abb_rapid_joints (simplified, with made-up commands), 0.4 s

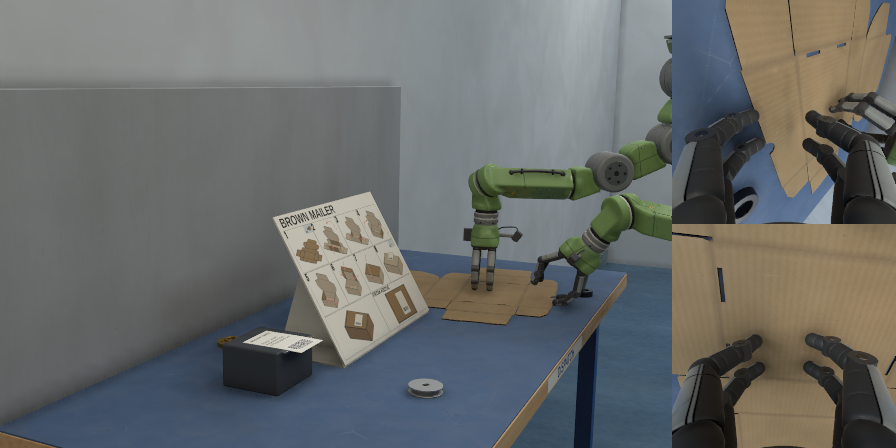R joints -17 12 43 37 36 -111 -37, 557 -50 858, 2 1 -100, 1 100 1, 47, tips 18 -31 147, 18 32 147, -18 31 147, -18 -32 147. L joints -27 -41 30 108 15 -68 -154, 400 47 874, 59 -23 -78, 72 -28 63, 51, tips 18 31 146, 18 -36 146, -18 -31 146, -18 31 146. Torso joints 780. Base. Camera 498 2014 1350, 20 -96 -17, -98 -21 0
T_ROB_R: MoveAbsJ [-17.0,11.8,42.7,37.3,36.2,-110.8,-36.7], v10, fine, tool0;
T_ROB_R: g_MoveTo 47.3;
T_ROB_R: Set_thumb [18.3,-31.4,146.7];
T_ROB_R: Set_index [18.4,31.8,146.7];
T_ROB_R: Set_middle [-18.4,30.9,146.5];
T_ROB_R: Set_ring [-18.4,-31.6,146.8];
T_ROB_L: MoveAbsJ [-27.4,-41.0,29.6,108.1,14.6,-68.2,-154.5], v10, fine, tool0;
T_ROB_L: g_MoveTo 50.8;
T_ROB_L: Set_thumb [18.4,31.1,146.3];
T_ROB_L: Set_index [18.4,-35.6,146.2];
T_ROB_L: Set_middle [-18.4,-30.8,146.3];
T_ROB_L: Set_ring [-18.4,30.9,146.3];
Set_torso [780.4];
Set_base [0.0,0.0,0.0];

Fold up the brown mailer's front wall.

T_ROB_R: MoveAbsJ [-17.1,12.1,40.4,36.7,35.0,-108.7,-38.0], v40, fine, tool0;
T_ROB_R: g_MoveTo 32.3;
T_ROB_R: Set_thumb [18.4,-29.9,146.7];
T_ROB_R: Set_index [18.4,28.0,147.8];
T_ROB_R: Set_middle [-18.4,30.8,146.5];
T_ROB_R: Set_ring [-18.4,-24.8,146.6];
T_ROB_L: MoveAbsJ [-28.0,-43.6,23.8,110.4,5.4,-47.9,-158.5], v60, fine, tool0;
T_ROB_L: g_MoveTo 35.2;
T_ROB_L: Set_index [18.4,-25.8,146.7];
T_ROB_L: Set_middle [-18.4,-31.0,146.4];
T_ROB_L: Set_ring [-18.4,31.1,146.4];
Set_torso [779.0];
